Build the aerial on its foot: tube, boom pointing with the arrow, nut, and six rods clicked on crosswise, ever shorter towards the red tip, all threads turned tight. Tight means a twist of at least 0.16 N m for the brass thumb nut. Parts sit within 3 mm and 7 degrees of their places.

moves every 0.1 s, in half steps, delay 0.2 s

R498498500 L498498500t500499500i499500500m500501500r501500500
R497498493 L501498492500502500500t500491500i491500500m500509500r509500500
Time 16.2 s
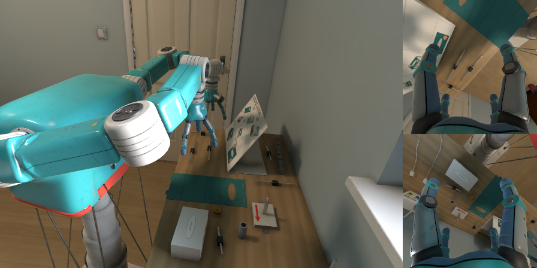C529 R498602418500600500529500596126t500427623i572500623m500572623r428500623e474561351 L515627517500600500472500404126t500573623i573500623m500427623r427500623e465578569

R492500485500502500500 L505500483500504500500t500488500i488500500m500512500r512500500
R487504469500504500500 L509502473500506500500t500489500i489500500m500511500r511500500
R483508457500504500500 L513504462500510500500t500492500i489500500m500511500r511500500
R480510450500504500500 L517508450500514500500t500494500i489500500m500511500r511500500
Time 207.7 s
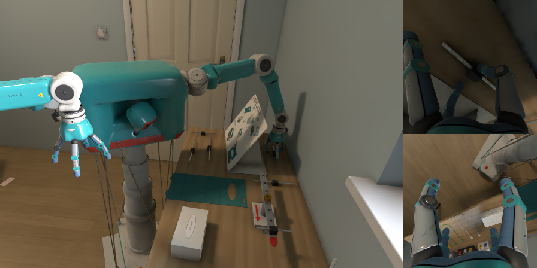C529 R418614406500600500598500519126t500427623i572500623m500572623r428500623e348571394 L608692547500600500600500495037t500526624i596500609m500476623r404500609e572576548

hold
hold
hold
L498496500
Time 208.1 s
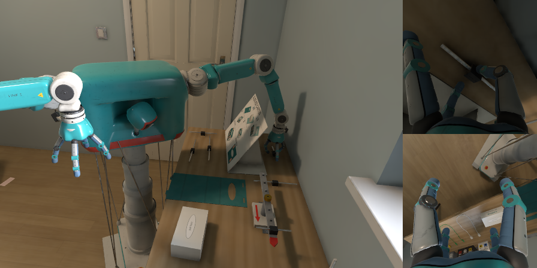C529 R418614406500600500598500519126t500427623i572500623m500572623r428500623e348571394 L608692547500600500600500495035t500524623i596500609m500476623r404500608e572576548

L496494501
L494490501
L494490501
L494490501
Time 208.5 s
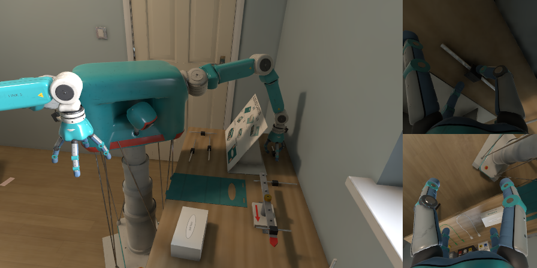C529 R418614406500600500598500519126t500427623i572500623m500572623r428500623e348571394 L608691547500600500600500495035t500524623i596500609m500476623r404500608e571575549

L494490501
L492492501
L491492503
L491494503
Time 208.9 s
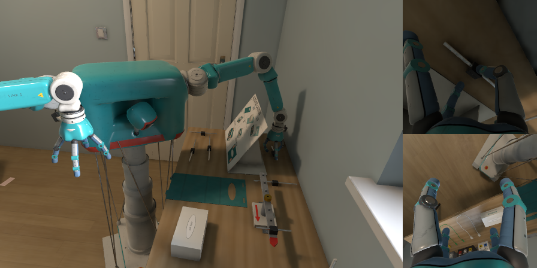C529 R418614406500600500598500519126t500427623i572500623m500572623r428500623e348571394 L606690547500600500600500495035t500524623i596500609m500476623r404500608e570574551

L490494500
L490496500
L489496502
L489496502
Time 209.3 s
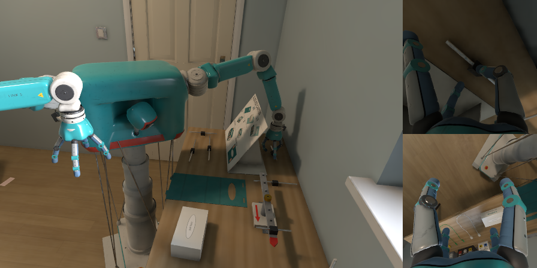C529 R418614406500600500598500519126t500427623i572500623m500572623r428500623e348571394 L604689547500600500600500495035t500524623i596500609m500476623r404500608e569572552

L492498501
L496498501
L498498502
L498496502
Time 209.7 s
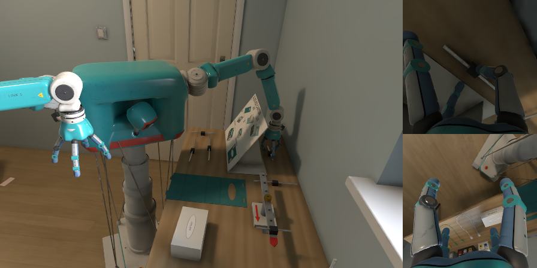C529 R418614406500600500598500519126t500427623i572500623m500572623r428500623e348571394 L602688547500600500600500495035t500524623i596500609m500476623r404500608e568571553

L500492500
L510486500
L519484497
L519486497
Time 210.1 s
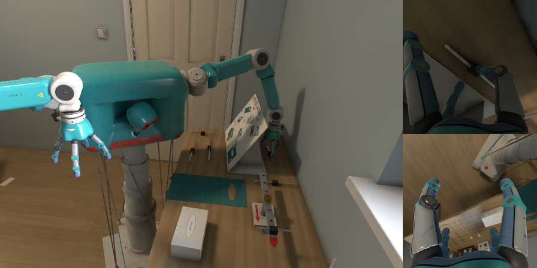C529 R418614406500600500598500519126t500427623i572500623m500572623r428500623e348571394 L602688547500600500600500495035t500524623i596500609m500476623r404500608e568571554

L516490499
hold
hold
hold
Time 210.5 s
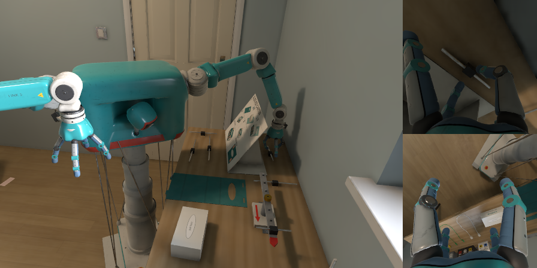C529 R418614406500600500598500519126t500427623i572500623m500572623r428500623e348571394 L606685547500600500600500495035t500524623i596500609m500476623r404500608e568571554

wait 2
L494504501500498500500
L490512500500496500500
L490518500500496500500
L492520501500496500500
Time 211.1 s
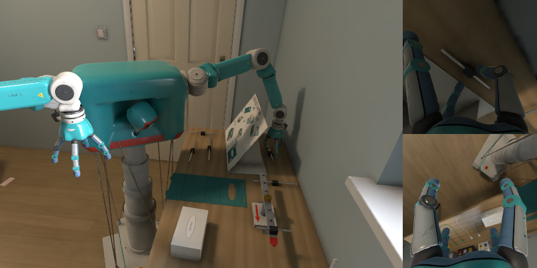C529 R418614406500600500598500519126t500427623i572500623m500572623r428500623e348571394 L605686547500600500600500496035t500524623i596500609m500476623r404500608e568571554

L496518501
L498516502
L500510500
L500504500
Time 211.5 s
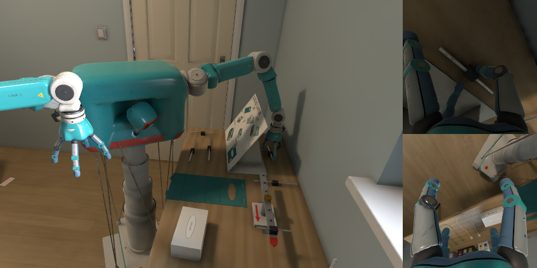C529 R418614406500600500598500519126t500427623i572500623m500572623r428500623e348571394 L604691546500600500600500498035t500524623i596500609m500476623r404500608e570573551

hold
hold
Lt500496500m500504500
Lt500495500m500505500
Lt500495500m500505500
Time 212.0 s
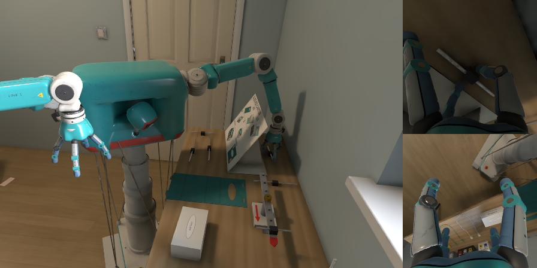C529 R418614406500600500598500519126t500427623i572500623m500572623r428500623e348571394 L604692546500600500600500498035t500524623i596500609m500476623r404500608e571575550

Lt500495500m500506500
Lt500495500m500506500
Lt500495500m500506500
Lt500495500m500506500
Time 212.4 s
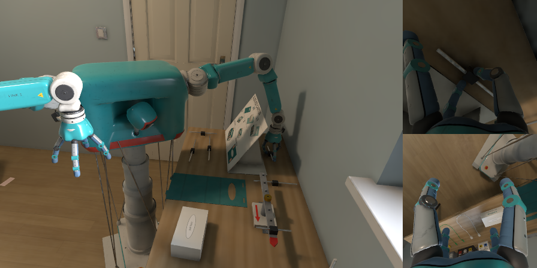C529 R418614406500600500598500519126t500427623i572500623m500572623r428500623e348571394 L604692546500600500600500498022t500518623i596500609m500482623r404500608e571575550

Lt500494497m500510495
Lt500482488i498500502m500528481r502500502
Lt500471477i495500504m500539463r504500504
Lt500469473i494500505m500541458r505500504
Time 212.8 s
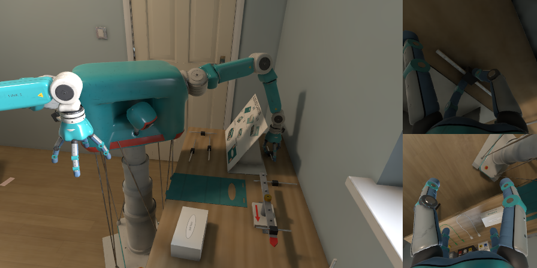C529 R418614406500600500598500519126t500427623i572500623m500572623r428500623e348571394 L604692546500600500600500498016t500515623i596500609m500486624r404500608e571575550

Lt500469475i494500504r505500504
Li495500504r505500504
Lt500471476i494500504r505500504
Li494500504r506500504
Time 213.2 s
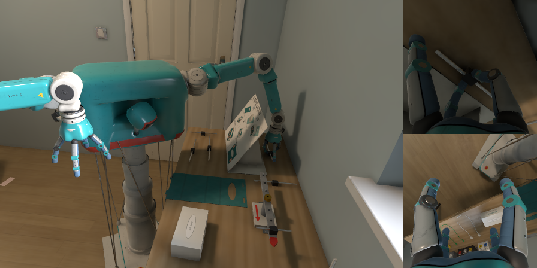C529 R418614406500600500598500519126t500427623i572500623m500572623r428500623e348571394 L604692546500600500600500498013t500513622i590500614m500486623r409500613e571575550

hold
Li494500503r505500503
Li495500503r506500503
Li495500503r506500503
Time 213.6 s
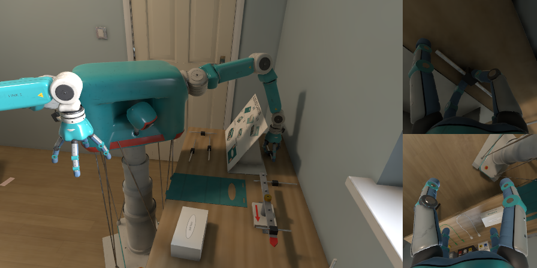C529 R418614406500600500598500519126t500427623i572500623m500572623r428500623e348571394 L604692546500600500600500498013t500513622i584500618m500486623r415500617e571575550

Li495500502r505500503
Li497500501r505500502
hold
Li498500501
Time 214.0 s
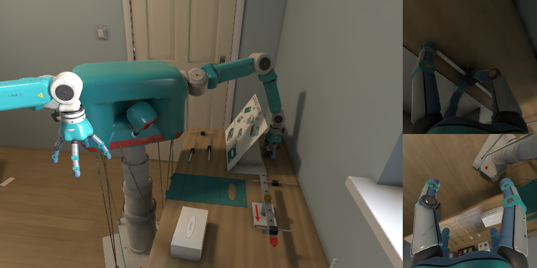C529 R418614406500600500598500519126t500427623i572500623m500572623r428500623e348571394 L604692546500600500600500498013t500513622i577500621m500486623r421500621e571575550

L500496500
L500484500
L498468500
L498440498
L497416491e462450546
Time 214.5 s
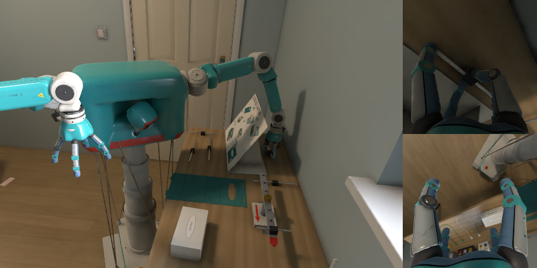C529 R418614406500600500598500519126t500427623i572500623m500572623r428500623e348571394 L604690546500600500600500498013t500513622i576500621m500486623r423500621e570574551

L498402477
L496402463
L495414444
L494430430
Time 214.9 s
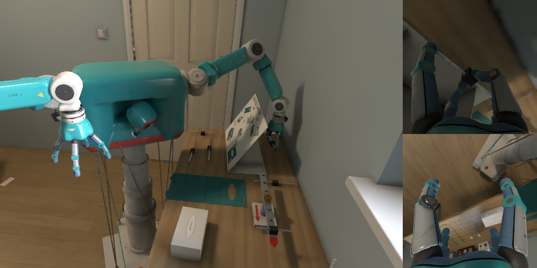C529 R418614406500600500598500519126t500427623i572500623m500572623r428500623e348570394 L604672543500600500600500498013t500513622i576500621m500486623r423500621e562564560

L493450412
L491468395
L487482384
L487492382
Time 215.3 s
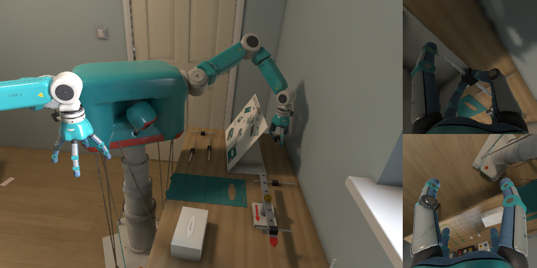C529 R418614406500600500598500519126t500427623i572500623m500572623r428500623e348571394 L602658525500600500600500498013t500513622i576500621m500486623r423500621e559559562

L486498380
L484498380
L482498379
L478498381500502500500
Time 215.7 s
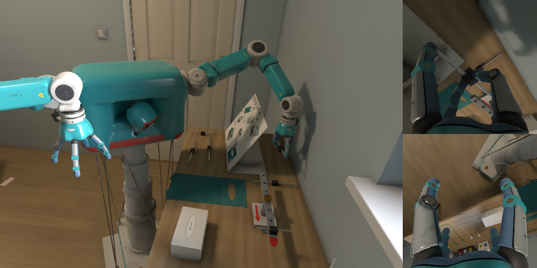C529 R418614406500600500598500519126t500427623i572500623m500572623r428500623e348571394 L600657499499600500600501498013t500513622i576500621m500486623r423500621e566565553

L471498384500514500500
L469498385498530500500e524534419
L466498391498558500500
L463496396498582498500
